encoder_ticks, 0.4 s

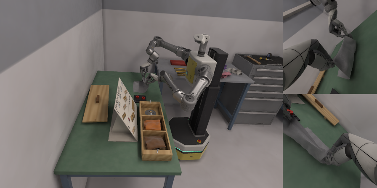R joints 87 63 -77 118 -116 69 -111, 565 -123 96, 0 0 -100, 98 20 0, 0, tips 18 45 133, 19 58 134, 7 49 68, -11 46 60. L joints 47 60 -40 131 -143 46 -154, 557 69 109, 57 -22 -79, -43 73 -52, 0, tips 17 -43 135, 18 -57 136, 7 -48 68, -11 -47 60. Torso joints 609. Base. Camera 828 1554 866, -13 -85 -51, -99 11 7
3039,2765,1177,3388,732,2829,789,0,18,45,133,19,58,134,7,49,68,-11,46,60,2587,2734,1587,3541,421,2572,297,0,17,-43,135,18,-57,136,7,-48,68,-11,-47,60,609,0,0,2048

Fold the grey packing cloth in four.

3022,2766,1172,3434,699,2839,832,0,21,68,122,22,35,123,7,49,68,-11,46,60,2600,2687,1588,3574,423,2754,375,0,21,-74,121,23,-26,120,7,-48,68,-11,-47,60,609,0,0,2048
